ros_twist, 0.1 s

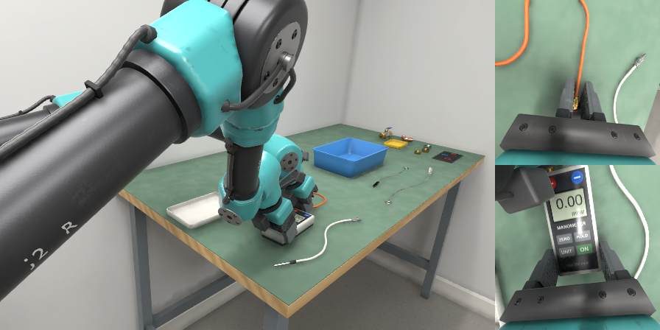R 754 -6 27, 49 2 -87, 5 -100 0, 65. L 899 21 27, 52 -10 -85, 5 -99 15, 14. Camera 181 -432 443, 69 64 -34, 69 -72 5

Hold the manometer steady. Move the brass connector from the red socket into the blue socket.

right_twist: {linear: {x: 0.000, y: 0.000, z: 0.000}, angular: {x: 0.00, y: 0.00, z: 0.00}}
right_gripper: {position: 0.055}
left_twist: {linear: {x: 0.000, y: 0.000, z: 0.000}, angular: {x: 0.00, y: 0.00, z: 0.00}}
left_gripper: {position: 0.000}
